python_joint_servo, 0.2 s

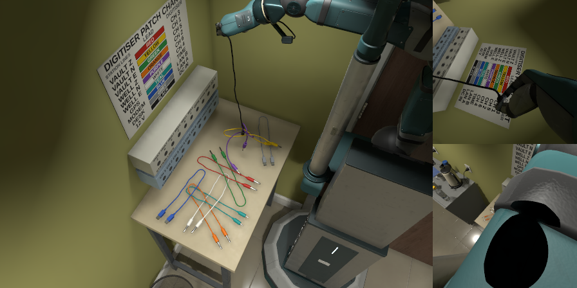R joints -96 -5 92 32 -64, 31 549 1458, 48 62 -61, -78 62 2, 1, tips 15 35 124, 16 57 125, 7 45 62. Torso joints 713. Base. Camera -654 192 2004, 49 29 -82, 46 -89 -4
arm.servo_j([-1.667, -0.092, 1.600, 0.564, -1.120])
arm.gripper.move(0.001)
arm.move_thumb(0.015, 0.035, 0.124)
arm.move_index(0.016, 0.057, 0.125)
arm.move_middle(0.007, 0.045, 0.062)
torso.move(0.713)
base.move(0.000, 0.000, 0.000)

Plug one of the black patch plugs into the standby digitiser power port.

arm.servo_j([-1.653, -0.087, 1.621, 0.390, -1.121])
arm.gripper.move(0.000)
arm.move_thumb(0.019, 0.064, 0.111)
arm.move_index(0.022, 0.028, 0.110)
arm.move_middle(0.007, 0.045, 0.063)
